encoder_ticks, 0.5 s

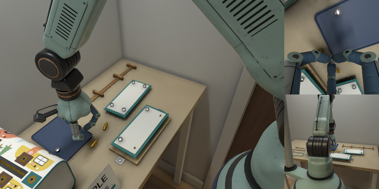R joints -22 33 105 -5 35 68, 435 184 48, -1 0 -100, 75 -66 0, 10, tips 0 -12 131, 12 6 132, -11 6 132. Torso joints 279. Base. Camera 12 346 540, 54 -54 -65, -72 -69 -3
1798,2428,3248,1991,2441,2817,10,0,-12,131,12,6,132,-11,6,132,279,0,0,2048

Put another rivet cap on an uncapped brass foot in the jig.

1802,2316,3420,1977,2380,2575,0,0,-10,130,7,4,129,-6,4,129,279,0,0,2048
